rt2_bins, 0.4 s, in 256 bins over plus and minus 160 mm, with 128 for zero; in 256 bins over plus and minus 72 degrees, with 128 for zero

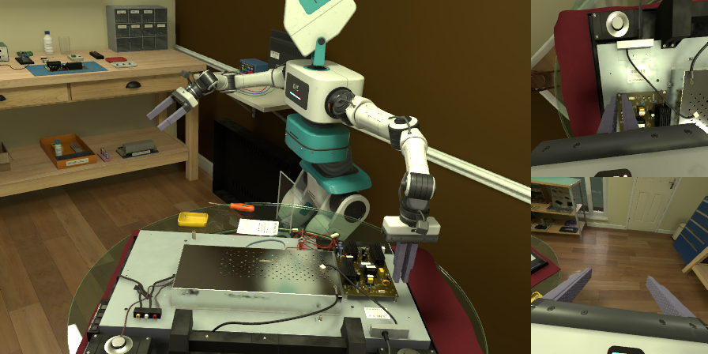R 648 -158 267, 81 11 -57, 13 -99 0, 128. L 185 818 146, 0 1 -100, 96 -27 0, 11. Base. Camera 923 1664 888, -34 -84 -42, -94 35 6

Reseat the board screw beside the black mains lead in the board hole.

0 128 128 128 128 128 128 0 144 121 132 127 128 100 233 128 128 128
